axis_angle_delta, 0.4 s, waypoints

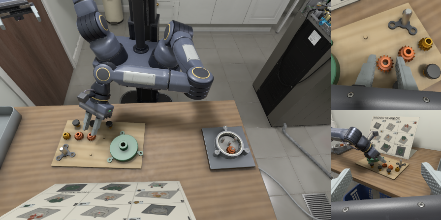R 230 -392 1132, 74 66 -12, 67 -75 4, 110. L 537 -87 920, 59 -27 -76, -41 -91 0, 31. Base. Camera 842 196 1543, -57 -2 -82, -10 99 5

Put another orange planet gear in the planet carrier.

right position: 0.0 0.0 0.0; rotation: -0.65 -0.76 0.05 0.1
left position: 0.8 -0.4 -1.8; rotation: -0.95 0.30 0.00 0.5; gripper: 0.0
base: 0.0 0.0 0.0
